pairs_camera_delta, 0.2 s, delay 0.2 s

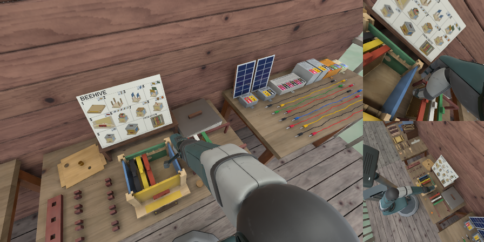R -21 135 729, 2 59 81, -35 -75 56, 25, tips 15 19 124, 15 75 126, 6 43 74. Base. Head 70 53. Camera 873, 0 -61 -79

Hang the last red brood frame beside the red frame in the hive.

position x=+0 y=+0 z=+0 thumb thumb_x=+0 thumb_y=-1 thumb_z=+0 index index_x=+0 index_y=-1 index_z=+0 middle middle_x=+0 middle_y=+0 middle_z=-1 | base forward=+102 left=+1 turn_left=+1.4
